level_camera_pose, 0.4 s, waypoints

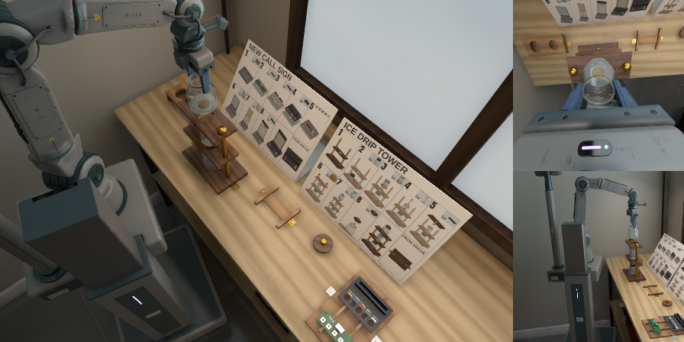R -158 703 728, 1 100 0, 63 -1 -77, 55. Base. Camera 1095, -1 84 54, 100 1 0
R461676432501600500563499423055 B500500500

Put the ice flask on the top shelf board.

R461676432501600500563499423049
